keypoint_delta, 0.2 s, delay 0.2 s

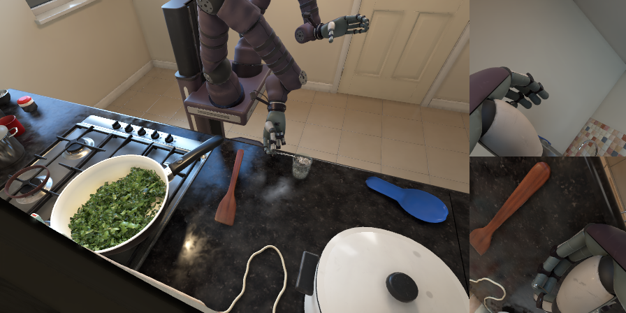R 79 591 558, -3 2 -100, -17 98 3, 0, tips 14 36 139, 23 47 140, 6 48 140, -9 36 58, -23 36 52. L 408 407 997, 10 -9 -99, -90 41 -12, 114, tips 15 24 137, 21 -109 141, 4 -109 141, -13 -110 136, -28 -111 118. Camera 1587, -5 74 67, 100 7 0

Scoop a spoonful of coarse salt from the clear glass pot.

R491511504496487500503488498t502518493i498493497m499490495r500500500l500500500 L500500500500500500500500500
